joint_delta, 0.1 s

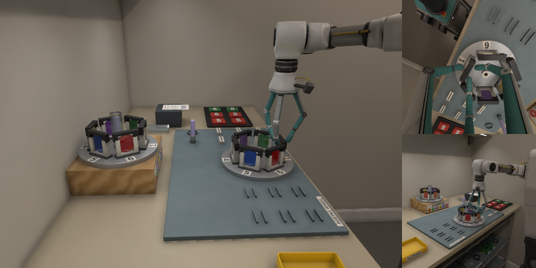R joints 82 58 -81 137 87 -95 78, 428 -192 94, -3 -1 -100, 100 0 -3, 33, tips 0 -24 200, 18 12 199, -19 12 199. Torso joints 319. Base. Camera 679 570 414, -2 -93 -37, -100 2 0

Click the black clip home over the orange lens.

R500500500500500500500503t500499500i503501500m498501500 B500500500
